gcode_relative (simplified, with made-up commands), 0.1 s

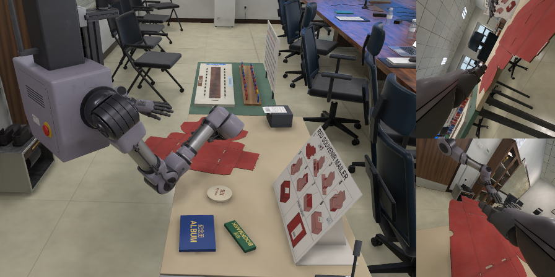R 516 -72 867, 4 22 -98, 17 96 22, 37, tips 69 96 76, 30 143 97, 5 152 103, -20 143 99, -44 123 85. L 595 400 810, 56 -3 -83, -50 79 -37, 30, tips 57 -104 74, 30 -143 97, 5 -153 102, -20 -145 97, -44 -123 85. Base. Camera -425 -1085 1664, 60 64 -47, 73 -68 1

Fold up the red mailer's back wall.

T1 G91 G1 X0.0 Y0.0 Z0.0 A0.0 B0.0 C0.0 S31.3
T1 M100 (thumb) -3.6 1.9 -1.4
T2 G91 G1 X0.0 Y0.0 Z0.0 A0.0 B0.0 C0.0 S29.4
